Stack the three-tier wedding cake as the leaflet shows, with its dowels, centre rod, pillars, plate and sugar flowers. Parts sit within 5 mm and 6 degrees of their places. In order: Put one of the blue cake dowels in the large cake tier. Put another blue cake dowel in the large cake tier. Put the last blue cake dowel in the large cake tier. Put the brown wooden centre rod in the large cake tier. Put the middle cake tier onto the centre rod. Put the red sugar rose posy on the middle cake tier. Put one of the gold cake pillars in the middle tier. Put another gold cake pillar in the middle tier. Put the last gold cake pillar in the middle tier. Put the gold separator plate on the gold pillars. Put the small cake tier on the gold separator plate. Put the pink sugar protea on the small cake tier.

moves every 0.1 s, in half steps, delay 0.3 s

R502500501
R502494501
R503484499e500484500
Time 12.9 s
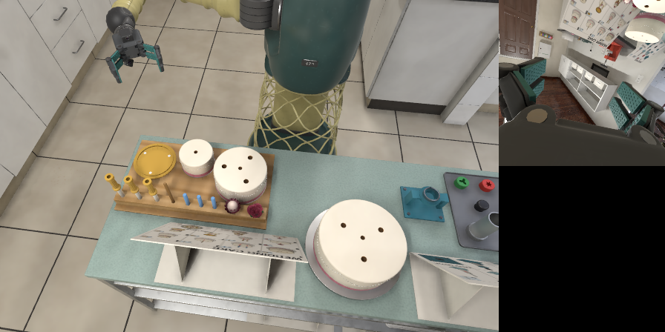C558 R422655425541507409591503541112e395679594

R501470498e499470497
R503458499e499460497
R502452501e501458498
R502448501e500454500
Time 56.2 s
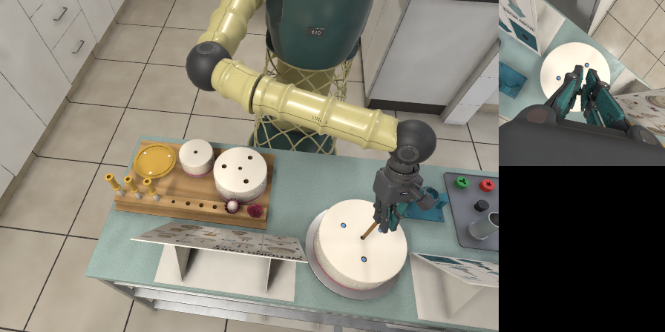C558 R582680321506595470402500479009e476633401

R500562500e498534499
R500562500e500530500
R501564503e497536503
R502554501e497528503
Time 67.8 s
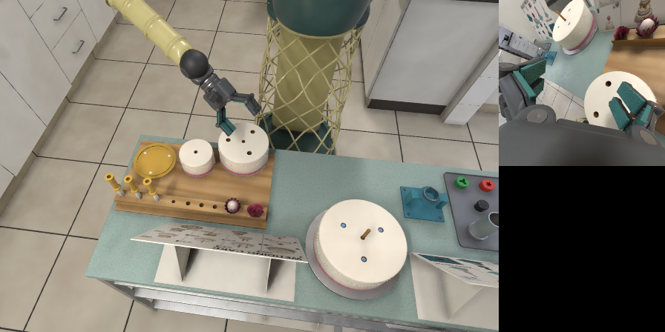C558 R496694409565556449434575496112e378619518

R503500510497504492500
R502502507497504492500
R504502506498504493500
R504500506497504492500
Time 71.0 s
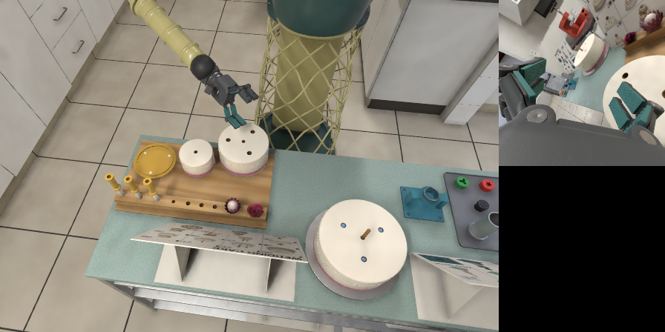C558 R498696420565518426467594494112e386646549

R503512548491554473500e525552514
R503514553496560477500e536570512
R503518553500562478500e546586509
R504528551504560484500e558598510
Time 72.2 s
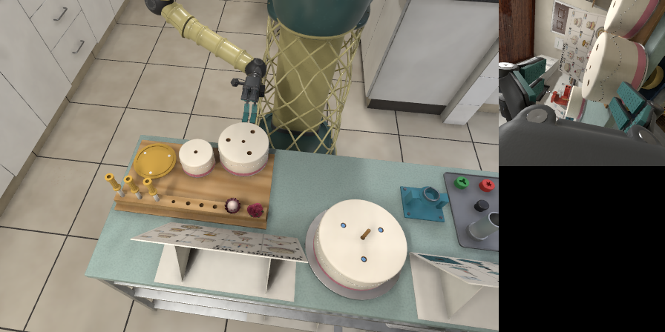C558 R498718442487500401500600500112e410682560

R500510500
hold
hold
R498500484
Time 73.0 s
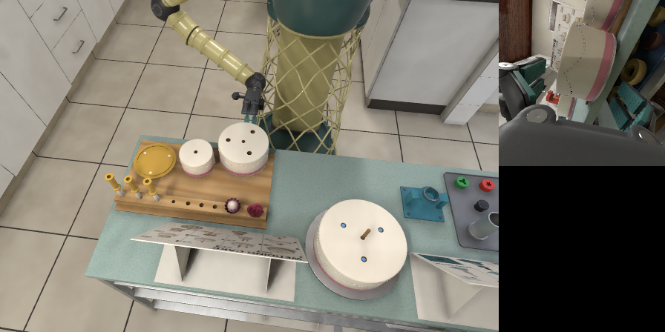C558 R498736441487500401500600500112e414687558

R495500468e504506484
R497498480
hold
hold
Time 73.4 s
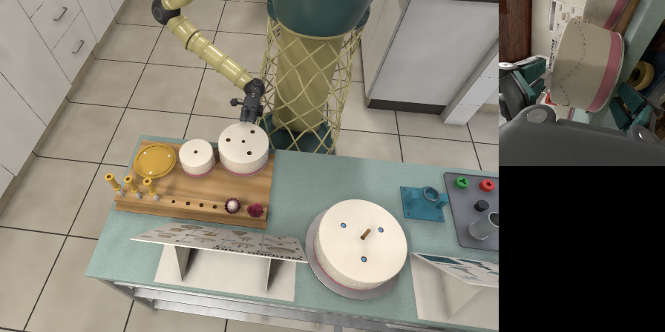C558 R497736432487500401500600500112e415690555

hold
R500500500500500500460
R501500498500500500460
R501500498500500500460
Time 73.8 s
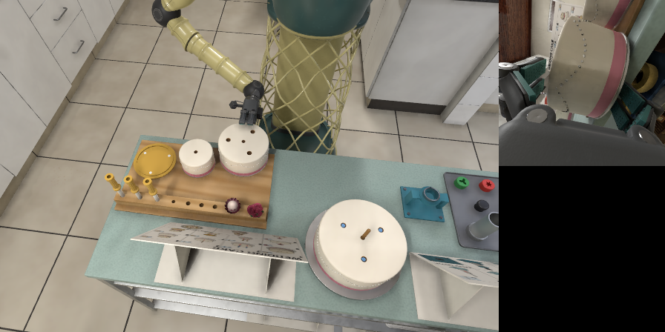C558 R496736430487500401500600500112e415690554

R502500501500500500460
R502500501500500500490
R502500501500500500490
R502500501500500500490
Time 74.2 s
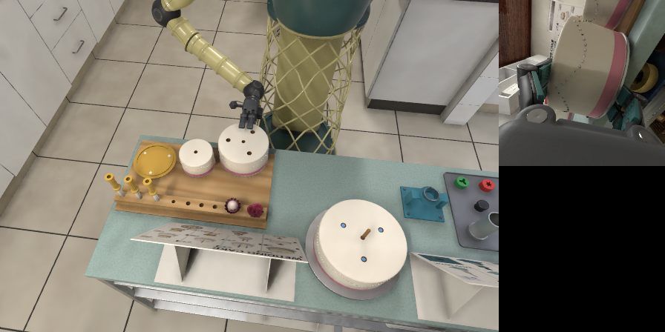C558 R496736429487500401500600500090e415690553

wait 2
R502482501
R506464496502502501500
R524446477500506500500e514518492
R542442456494508500500e541546482
R561442442494510500500e562568466
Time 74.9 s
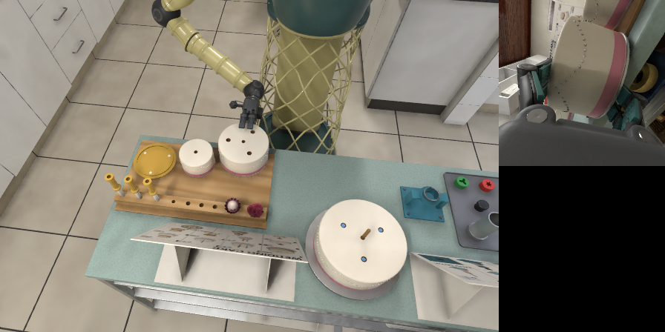C558 R496735430486501401500600501090e414690553

R571448433496510500500e577578455
R575454428496508500500e587580446
R574456430496508500500e589572440
R574456430496510500500e595566436
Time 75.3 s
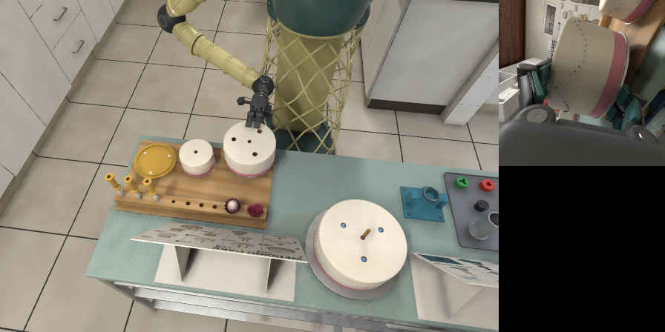C558 R502726424482505402501600505090e422698549

R574458430496510500500e599560431
R576458431495508502500e599554427
R576458431493508502500e600546425
R574458430493510502500e603538422
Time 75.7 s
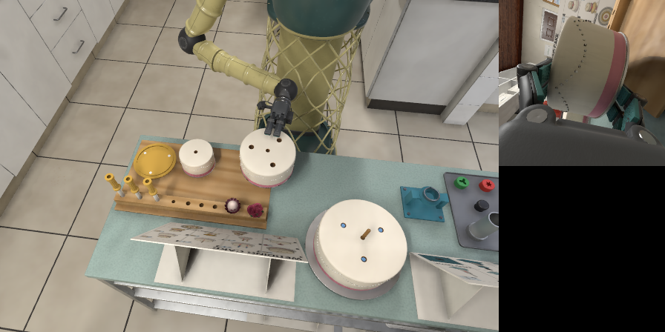C558 R520716406473507404502600507090e442714537

R573458432495510502500e600528423
R576456431496508500500e599520420
R574456430496508500500e597512419
R573458432495508502500e595506419
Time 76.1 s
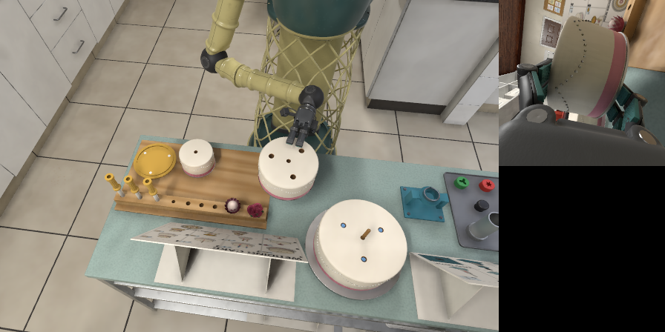C558 R534709392466507406502600507090e465725520

R573458432492510503500e595498421
R575456432492510503500e593490420
R575456432495508502500e590482421
R575458432495508502500e587478424
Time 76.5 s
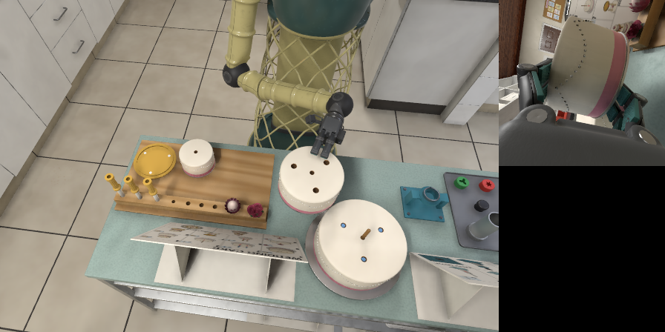C558 R552700375458508410503600508090e489728503

R573458432492508503500e585470423
R573458432492508503500e564458407
R573460432492508503500e547446389
R573470432492510505500e539434382
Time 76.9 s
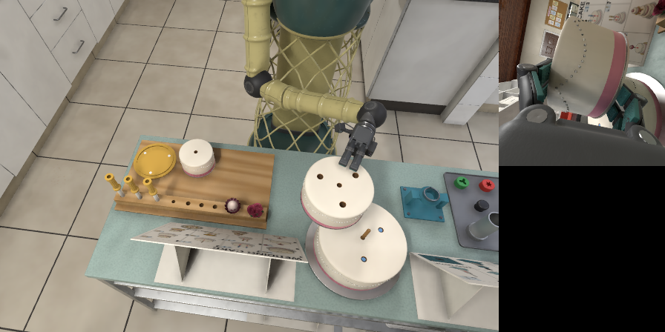C558 R568692360450507414503600507090e511725485

R568486434493510506500e534430389
R548516454493508506500e520446420
R524540477492506503500e503468454
R504532495494502504500e493486480
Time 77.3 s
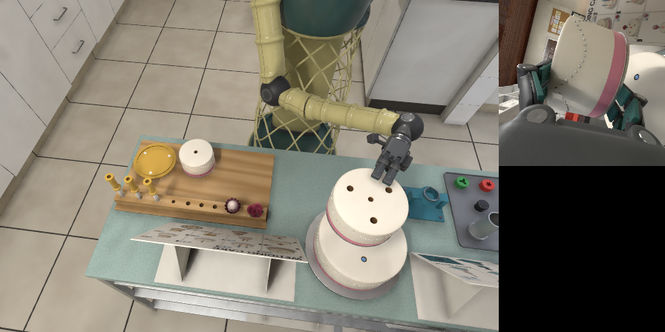C558 R585685345443505418502600504090e525713463

R498506499e492494493
R497498503497500503500e494498498
hold
R499496502494500504500
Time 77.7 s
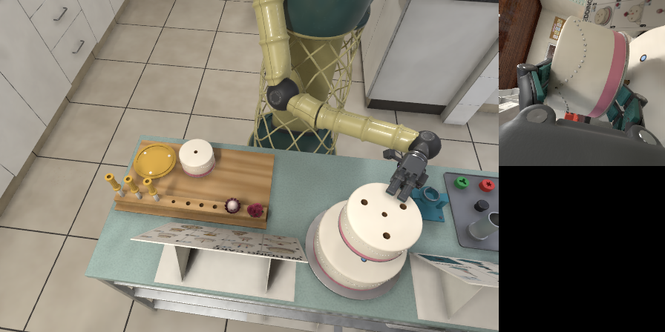C558 R592691338439502421501600502090e529705451

R497500501492500505500
R496506500
R496510500
R497510501
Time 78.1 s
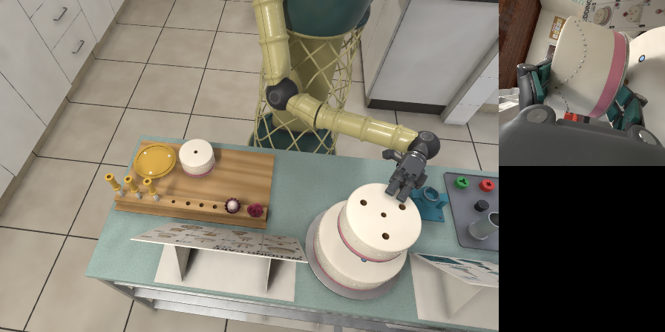C558 R592691338439502421501600502090e528705451

R499510502
R499510502494502504500
R501512503
R501516503
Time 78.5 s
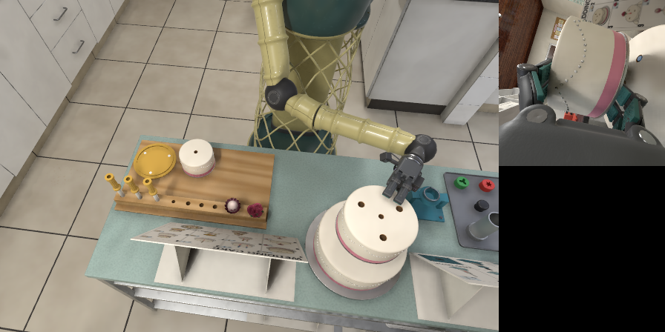C558 R591694337439501421500600501090e527705452

R499518502
R497516501
R499508502e502506507
Re502504505
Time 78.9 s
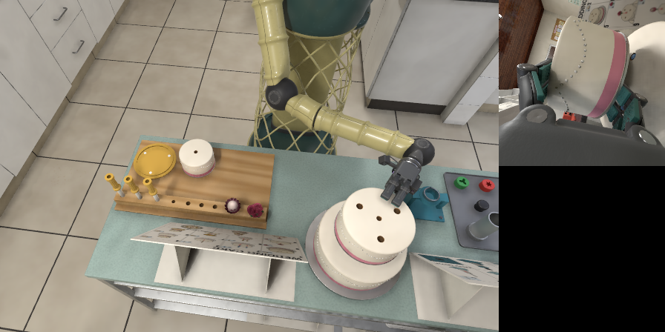C558 R591698337438500422500600500090e528706452

hold
R500492500
hold
hold
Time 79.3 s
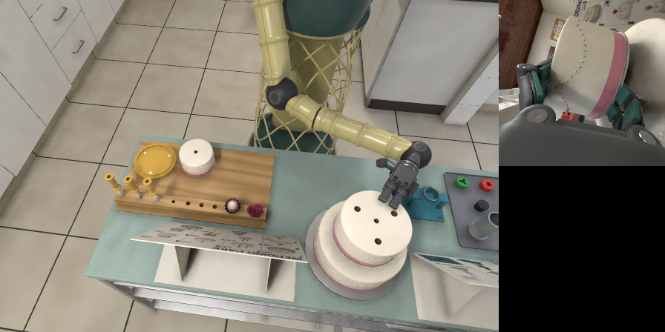C558 R591702338438500422500600500090e529707453

R499492502
hold
hold
R499494502
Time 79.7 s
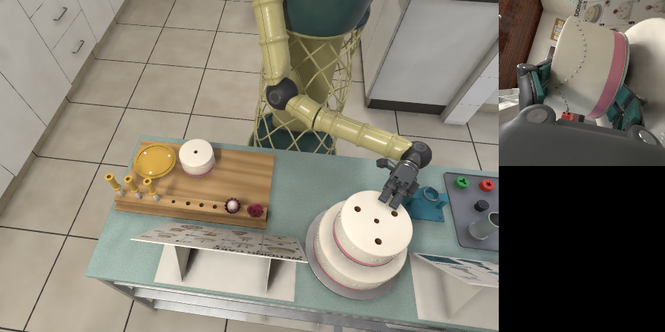C558 R591701337438500422500600500090e529707453

hold
hold
R499498502500500500522
hold
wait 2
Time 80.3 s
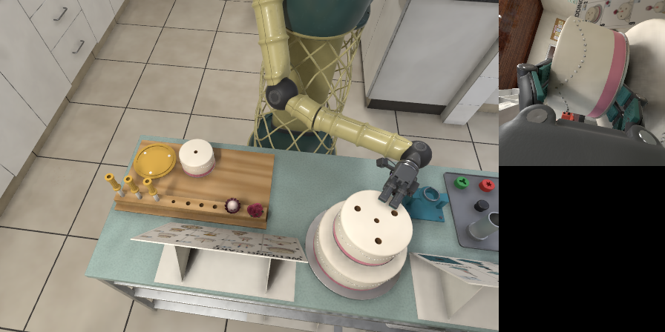C558 R590701338438500422500600500090e528707453

hold
hold
hold
R499500502506500496500e495498496
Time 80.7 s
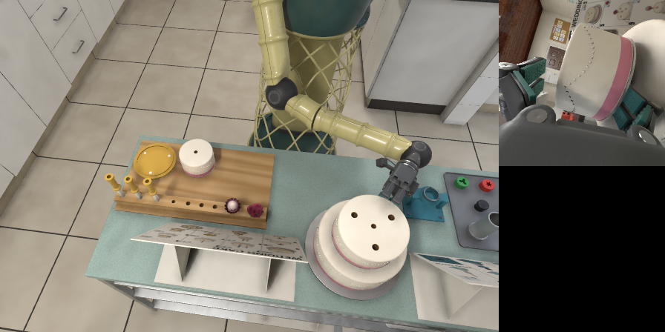C558 R590701337438501422500600501112e528707453

R498504499512500490500e493496491
R499506497519500484500e494492489
R500508500524500481500
R509504510524500481500
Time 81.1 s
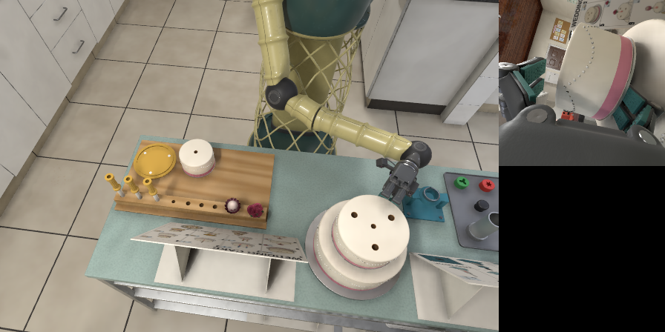C558 R590701337438502422501600502112e528706453

R520502525519500484500e506498500
R539490549511500489500e504496495
R551480567e508494495
R547476561e513494494
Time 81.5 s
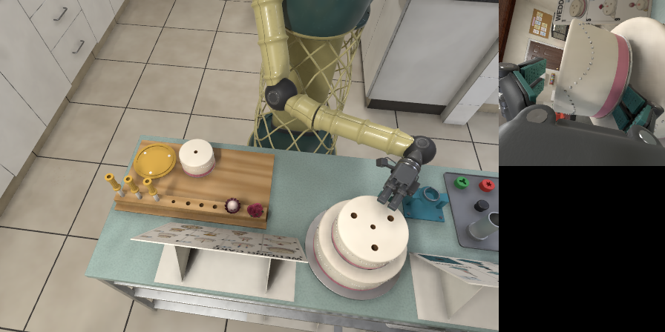C558 R590704337439521423512598517112e528706452

R532478540503500499500e507490488
R514488518e502490488
hold
hold
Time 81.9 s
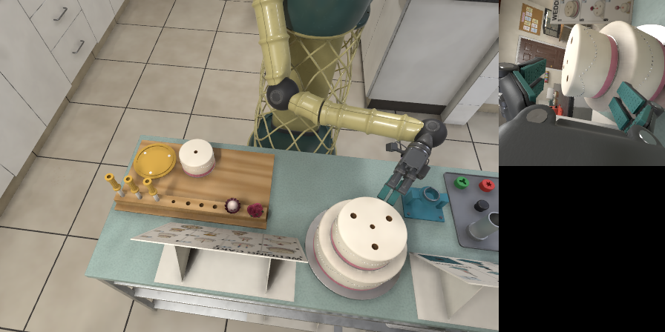C558 R599700349441527424517596521112e529704450

hold
hold
hold
R500502500
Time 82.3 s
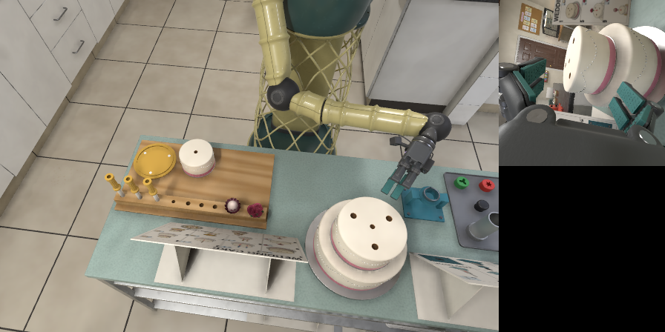C558 R601698351441527424517596522112e529703449

hold
R500502500
hold
hold
hold
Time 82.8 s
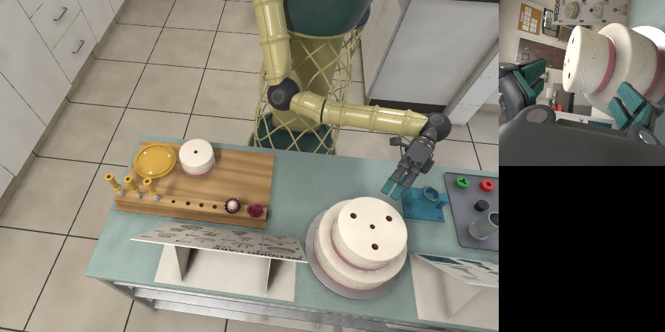C558 R601699351441528424517596522112e529703449

R493470502517494506460
R480442503532488512460
R448446506543484516460e453492478
R417468509549480519471e428502487
R401492511547478518500e409508497
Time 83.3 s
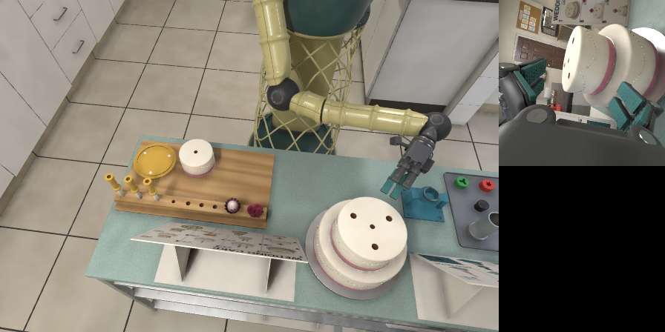C558 R601699351441528425516596524111e528703448

R395506511541476516500e400508504
R391514510539476515500e394508509
R392516508537474514500e393502510
R391518505538472512500e392498512
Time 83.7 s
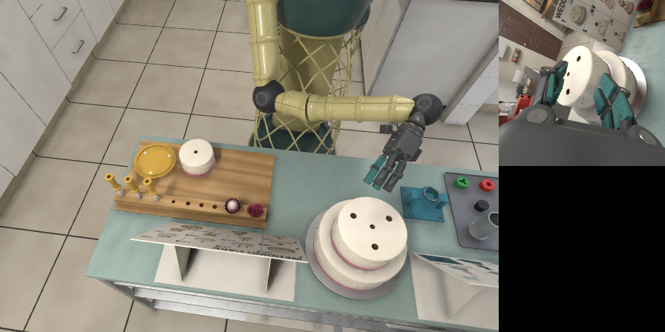C558 R585689353447547429497582557058e514702445

R390516503538470512500e392492514
R391516499536470512500e394486515
R392516497534470511500e396480514
R393516495535470509500e400476515
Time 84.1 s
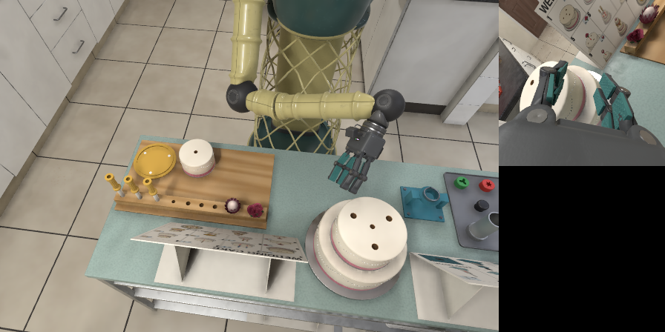C558 R562693355456562435475561575058e490703448

R393514493535468509500
R395514490533466508500e377436498
R395518488534464507500e357404488
R398530487535460505500e359390493
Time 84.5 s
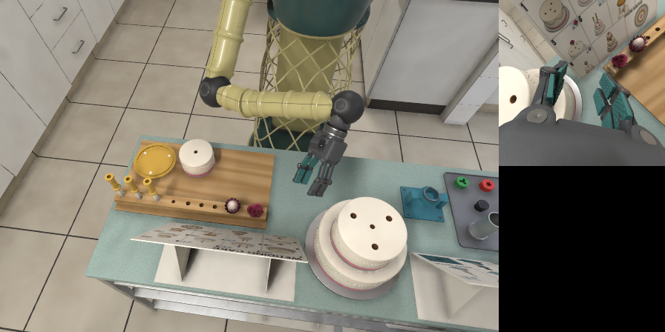C558 R538696354464574443452538580058e468699451

R404546487533454502500e384414513
R424570490534452500500e423454526
R448586495532452500500e457480524
R473582498526458499500e479492516
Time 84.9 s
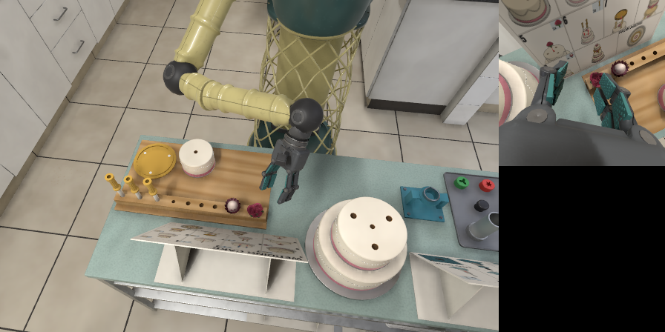C558 R516701352473585455429515569058e439681450

R489568500518468498500e493500508
R497538501510484497500
hold
R502500501
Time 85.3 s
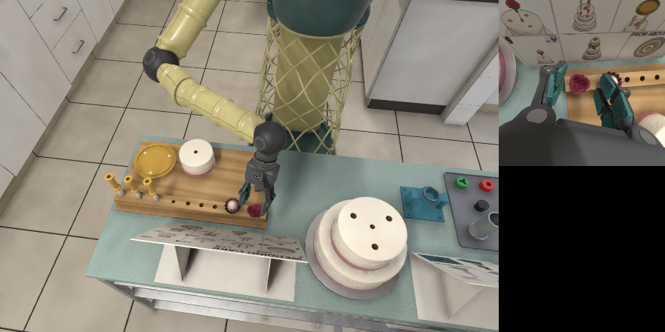C558 R504716350485593467411502546058e428675454

hold
hold
hold
hold
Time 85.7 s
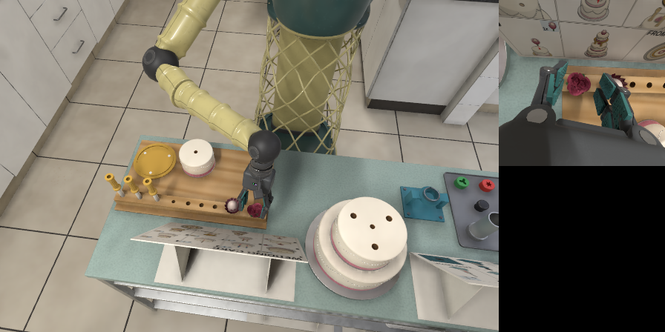C558 R503723350489595472407500536058e428675455

hold
R503498499
hold
R502500501
hold
R500510500
R501528498
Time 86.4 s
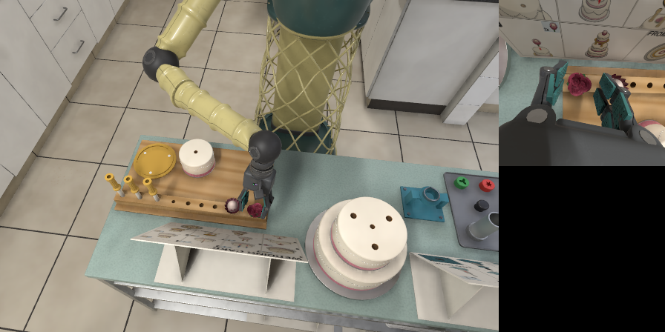C558 R504723350489595471407500536058e428675455

R503540499e509514505
R502538501e508516507
R502526501e504510506
Re501504503
